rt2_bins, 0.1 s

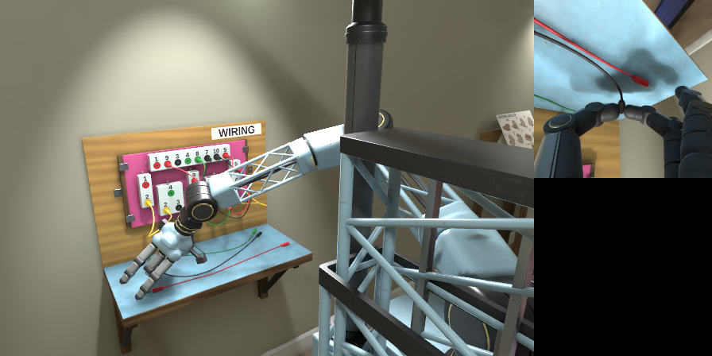R -311 751 785, -40 40 -82, -78 -62 8, 5, tips 0 -17 158, 30 94 177, 0 11 160, -30 95 177. Base. Camera -470 -218 1342, 46 84 -29, 88 -48 -1

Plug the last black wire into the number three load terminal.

0 135 131 128 128 128 126 255 128 128 128 128 128 128 128 128 128 128 128 128 128 128 131
